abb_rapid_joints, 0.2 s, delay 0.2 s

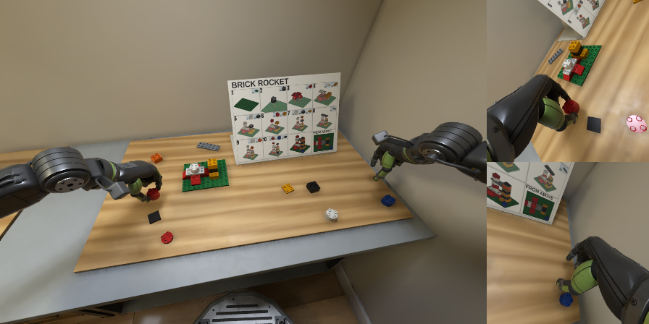R joints 82 84 -84 114 -121 65 -123, 460 -425 105, 1 1 -100, 94 -34 0, 27, tips 15 17 125, 15 76 125, 7 43 74, -10 40 66, -21 40 59. L joints 73 78 -78 129 68 -56 29, 410 250 88, -1 0 -100, -89 46 1, 14, tips 16 -26 124, 15 -67 125, 6 -43 64, -10 -41 57, -21 -40 52. Torso joints 305. Base. Head -2 46. Camera 101 -3 525, 70 -2 -72, -3 -100 0
T_ROB_R: MoveAbsJ [82.1,84.4,-84.1,114.0,-121.4,65.3,-123.0], vmax, fine, tool0;
T_ROB_R: g_MoveTo 27.3;
T_ROB_R: Set_thumb [14.9,17.4,124.5];
T_ROB_R: Set_index [14.9,76.2,125.2];
T_ROB_R: Set_middle [6.6,43.3,73.8];
T_ROB_R: Set_ring [-9.8,40.0,65.8];
T_ROB_R: Set_little [-21.3,39.6,59.0];
T_ROB_L: MoveAbsJ [73.2,77.7,-77.9,128.7,67.8,-55.7,28.9], vmax, fine, tool0;
T_ROB_L: g_MoveTo 14.3;
T_ROB_L: Set_thumb [15.6,-25.8,124.0];
T_ROB_L: Set_index [14.7,-66.9,125.4];
T_ROB_L: Set_middle [6.2,-43.3,64.1];
T_ROB_L: Set_ring [-10.0,-40.6,57.3];
T_ROB_L: Set_little [-21.4,-40.2,52.0];
Set_torso [305.0];
Set_base [0.0,0.0,0.0];
Set_head [-1.9,45.9];

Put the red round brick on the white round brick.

T_ROB_R: MoveAbsJ [82.1,84.4,-84.2,114.0,-121.4,65.2,-123.0], vmax, fine, tool0;
T_ROB_R: g_MoveTo 27.7;
T_ROB_R: Set_thumb [14.9,17.6,124.7];
T_ROB_R: Set_index [15.3,76.4,125.3];
T_ROB_R: Set_middle [6.6,43.4,73.5];
T_ROB_R: Set_ring [-9.9,40.2,65.7];
T_ROB_R: Set_little [-21.1,39.6,59.2];
T_ROB_L: MoveAbsJ [75.9,58.2,-76.3,115.9,63.3,-64.0,36.3], vmax, fine, tool0;
T_ROB_L: g_MoveTo 0.0;
T_ROB_L: Set_thumb [16.6,-41.4,120.1];
T_ROB_L: Set_index [17.0,-51.9,121.0];
T_ROB_L: Set_middle [6.2,-44.1,63.3];
T_ROB_L: Set_ring [-10.2,-42.9,56.0];
T_ROB_L: Set_little [-21.5,-41.4,50.9];
Set_base [0.0,-0.1,0.0];
